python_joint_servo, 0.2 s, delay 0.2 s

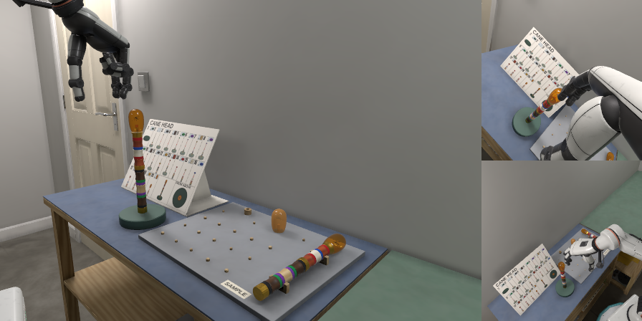R joints -30 -21 92 -26 85 -23, 412 227 395, 1 0 -100, 88 48 1, 100, tips 21 6 177, 34 127 178, 9 127 178, -14 57 94, -30 55 85. Torso joints 328. Base. Camera 220 -689 429, 54 80 -24, 83 -56 0
arm.servo_j([-0.531, -0.372, 1.606, -0.453, 1.490, -0.402])
arm.gripper.move(0.100)
arm.move_thumb(0.021, 0.006, 0.177)
arm.move_index(0.034, 0.127, 0.178)
arm.move_middle(0.009, 0.127, 0.178)
arm.move_ring(-0.014, 0.057, 0.094)
arm.move_little(-0.030, 0.055, 0.085)
torso.move(0.328)
base.move(0.000, 0.000, 0.000)

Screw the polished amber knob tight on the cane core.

arm.servo_j([-0.536, -0.418, 1.625, -0.478, 1.545, -0.422])
arm.gripper.move(0.101)
arm.move_thumb(0.021, 0.005, 0.177)
arm.move_index(0.034, 0.127, 0.179)
